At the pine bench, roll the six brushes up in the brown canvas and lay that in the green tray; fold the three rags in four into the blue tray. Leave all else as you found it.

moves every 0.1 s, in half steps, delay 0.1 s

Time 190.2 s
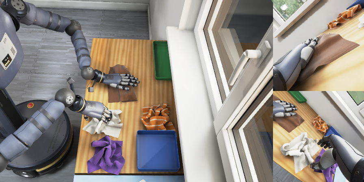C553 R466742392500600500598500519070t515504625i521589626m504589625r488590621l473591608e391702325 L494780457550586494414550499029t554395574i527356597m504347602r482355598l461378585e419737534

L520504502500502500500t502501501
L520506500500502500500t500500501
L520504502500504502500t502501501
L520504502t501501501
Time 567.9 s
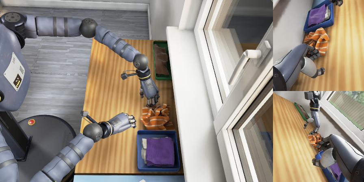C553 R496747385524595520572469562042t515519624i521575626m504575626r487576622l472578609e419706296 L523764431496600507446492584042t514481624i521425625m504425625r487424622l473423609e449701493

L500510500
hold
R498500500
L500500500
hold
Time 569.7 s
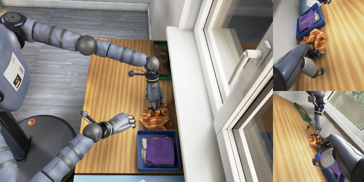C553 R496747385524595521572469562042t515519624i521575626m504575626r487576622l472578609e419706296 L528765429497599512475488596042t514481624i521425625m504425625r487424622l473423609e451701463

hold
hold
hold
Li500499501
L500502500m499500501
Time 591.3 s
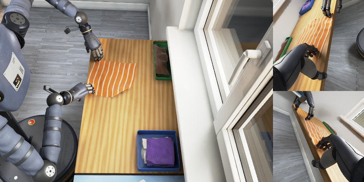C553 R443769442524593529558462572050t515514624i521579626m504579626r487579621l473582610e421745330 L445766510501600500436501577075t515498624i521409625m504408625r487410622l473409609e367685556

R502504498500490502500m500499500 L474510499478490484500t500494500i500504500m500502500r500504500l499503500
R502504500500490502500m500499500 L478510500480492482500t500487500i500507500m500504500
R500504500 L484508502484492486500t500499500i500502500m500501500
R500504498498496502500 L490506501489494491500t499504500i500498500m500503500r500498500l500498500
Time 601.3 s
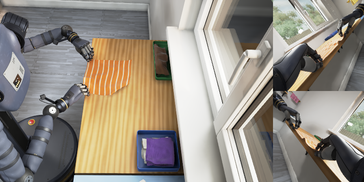C553 R441768446545571555545429555000t516544625i521564625m504555626r487549622l472549609e396758327 L440768504549572451449569551000t516461625i521446626m504448626r487453622l473451609e338756507

Rt500507497 Lt500494500i500506499m500502499
Rt499507497i500496499 L502504500500500500500t500493499i500506498
Rt500508497m501492497 Lt500492499i500505499m501504499
Rt500509497i500496499r501499500 Lt502481492i499511496m501508497
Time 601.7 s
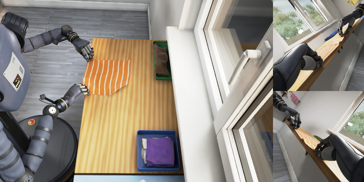C553 R441768446545571555544429555000t516547624i521560625m504554627r487550621l472552609e396758327 L440768504549572451449569551000t514460626i522450626m503448626r487453622l473451609e338756507

Rt500510497i499495499 Lt504467483i497518492m501513494
Rt500512495m500491496 Lt506457476i496525487m502516491
Rt500513495i499494498 Lt506462479i496521489m503515492
Rm501491496 Lt508468482
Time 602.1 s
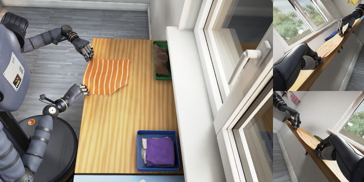C553 R441768446545571555544429555000t516547624i521560625m503554627r488549621l472552609e396758327 L440767504549572451449569551000t512447621i521455624m501450626r487453622l473451609e337756507

R502504500t501514494i500493497r500499499
Rt501516493i500492497m502491496
Rm501490496
Rt501517492i500491497
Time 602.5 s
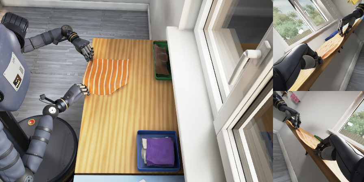C553 R441768446545571555545429555000t516548624i521561625m504554627r488548620l472552609e396758327 L440767504549572451449569551000t513446621i522454624m503449627r487453622l473451609e338756507

Rt501518492m500489495
Rt501519491i499490497
R502502500t501520491 L500502500
R504498500t501521490i499489496 L502498500
R506490499498500500500t502523489i500488496m502489495 L504492500
R506482499498500500500 L504482498
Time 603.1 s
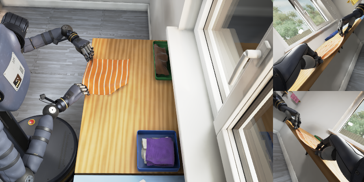C553 R441768446544571555545430555000t516548624i521560625m503552626r488548620l472552609e396758327 L441767504549572451449569551000t513446621i522454624m503449627r487453622l473451609e338756507

R506476501t502524488i499487495 L506476497
R504474502498500502500t501521490i499489496 L506476499
R504476502t500515493i499492497m500493496r500501500 L504480502
R504482500 L502484500
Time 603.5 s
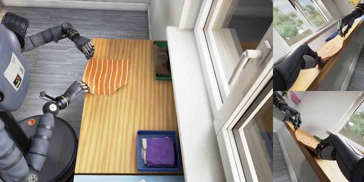C553 R443762446544572554545431556000t517548624i521560625m504551626r488548620l472552609e401756327 L442762504549572451449569551000t513446621i522454624m503449627r487453622l473451609e338755508

R502490500 L502490500
hold
hold
hold
R508490497 L508492497500502500500
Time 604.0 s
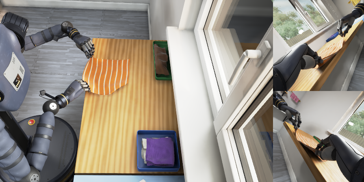C553 R443761446544572554545431556000t516548624i521560625m503550626r488549620l472552609e402756327 L442761504549572451449569551000t513446621i522454624m503449627r487453622l473451609e339755509

R515478494498500502500 L515478492500502502500
R527462489496498502500 L527462489502502504500
R537448486496498502500e563454485 L537448486502502504500
R542440483496498502500 L542442483502502504500
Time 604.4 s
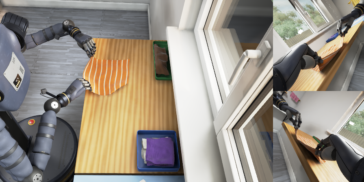C553 R446756445542573553546432557000t516548624i521560625m503550626r488549620l472552609e408752326 L445756502547573451449568552000t513446621i522454624m503449627r487453622l473451609e341754513

R544438483494498505500 L544440481504504504500
R542438479494496505500r500501500 L544438479504504504500
R540436476494494503500 L542436475504504504500e552472555
R539436470494494505500 L537436470504506504500
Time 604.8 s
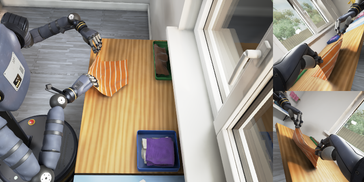C553 R455743441539576551546435561000t516548624i521560625m503550626r488549620l472552609e422739322 L455743498544576452448565556000t513446621i522454624m503449627r487453622l473451609e352751523

R536436464494492505500 L534436464504508504500
R536438462494492505500 L534436462507508505500
R534438460494492505500r500501500e519402458 L534436460507508505500
R532438460492492505500 L532438460504508504500
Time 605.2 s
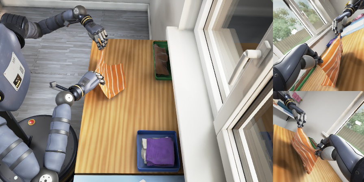C553 R464729433534580550545440566000t516548624i521560625m503550626r488550620l472552609e430721314 L463729491538580453449560561000t513446621i522454624m503449627r487453622l473451609e365742535

R526440459492490505500 L528440459504508504500
R511448455494488505500 L513448456506510503500
R499458450492486505500 L497456452506514503500
R486462449492484505500 L486462447506516503500
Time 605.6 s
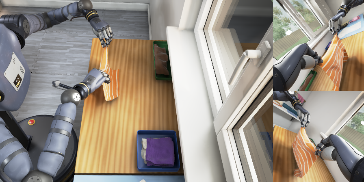C553 R469716424528583548541445572000t516548624i521560625m503550626r488551620l472552609e430700305 L468716482532583455451555568000t513446621i522454624m503449627r487453622l473451609e380731543

R482464448494482505500t501517492i500491497 L482464448504518504500
R480468448494482505500 L480466448504518504500
R480468448492482505500t501521490i500489496m502492496 L480466446506518503500
R473472453492482503500t502524488i499487495m502491495 L474472450506518501500
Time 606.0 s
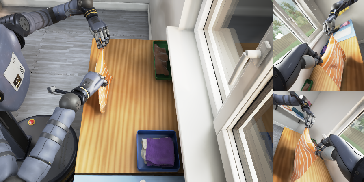C553 R465708412520586547533449579000t517548623i521560625m503550626r488551620l472552609e421687296 L464708470523586455459551576000t513444621i522453624m503449627r487453622l473451609e390724545

R465478458492482503500t502528485i499485494r500499500 L469480457506518501500
R454490467492482503500t501521490i499489496m500492495r499500500 L458490464506520503500
R447500474494482503500 L447498472504520504500t507476484
R443504476494482503500t501519491m500492496 L443502474504520502500t507477485
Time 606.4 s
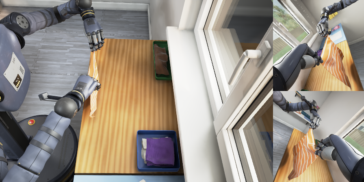C553 R458704403512589544523455586000t517549623i521560625m504551626r488550620l472552609e414686290 L457704460515589457470545584000t513442620i522453624m504455624r487453622l473451609e399721544

R443506478492482503500t500515493i499491497m501494497 L443504476506520501500m501506497
R445508480492482501500t500514494i499492498m502495498r501500500e470496485 L445506476506520501500
R450510481494484501500 L449510479504518502500
R456520487498488502500 L458520486502512502500t503515505i500496501m500492503r500496500l500496500
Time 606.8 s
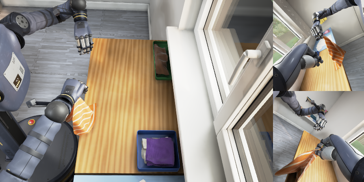C553 R445705398506591540512459591000t517549623i521561625m503549625r487551620l472552609e407687287 L444705455508591460482541589000t512442619i521454624m504458622r487453622l473451609e400721543

R467530492500492502500r500501500 L467530492500508500500
R475536497m500495497 L475536497
R482538500500498500500 L482538500498502500500t502503501i500503498m499494502
R488530499 L488530501t501503501i500503499m499494503
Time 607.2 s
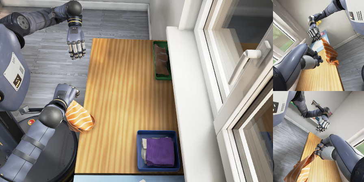C553 R437711395503592540506460591000t517549624i521561625m504549626r488551620l472552609e401688284 L436711453505591460488541591000t514444620i522452624m504458621r488449622l473447609e394724544

R492520499502498500500 L492518501500502500500t500506501i501500500
L496508500t499510503i501497502m498492506
hold
L500500500t498509502i501497501
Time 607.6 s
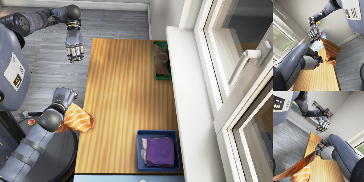C553 R435716395502591541505459591000t517549624i521561625m504549625r488552620l472552609e399690284 L434716453505591459489541591000t514445619i523453624m505459620r487449622l473447609e390726544

Lt497512503i501497501m497490506
Lt497511503i502497501
R500500500 Lt497509504i502497501
Lt497509503
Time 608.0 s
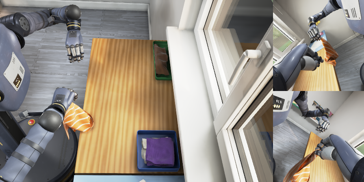C553 R435716395502591541505459591000t517549624i521561625m504549625r488552620l472552609e399690284 L434716453505591459489541591000t514446619i524453625m505461620r487449622l473447609e390726544

Lt496509503
Lt496510503i502497501
hold
Lt496510504m496490507
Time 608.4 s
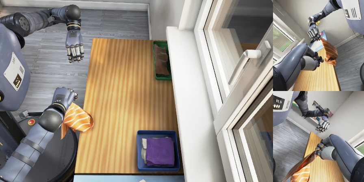C553 R435716395502591541505459591000t517549624i521561625m504549625r488552620l472552609e399690284 L434716453505591459489541591000t514446619i525453625m505461620r487449622l473447609e390726544

hold
Lt495510504m496490506
Lt495511504i501497501
hold
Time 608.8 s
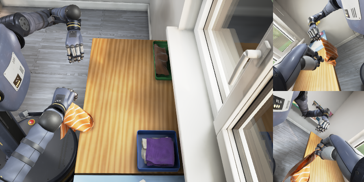C553 R435716395502591541505459591000t517549624i521561625m504549625r488552620l472552609e399690284 L434716453505591459489541591000t514446619i526451625m504460622r487449622l473447609e390726544

Lt494512503i502497501
hold
Lt494511503
Lt494510503i501499500
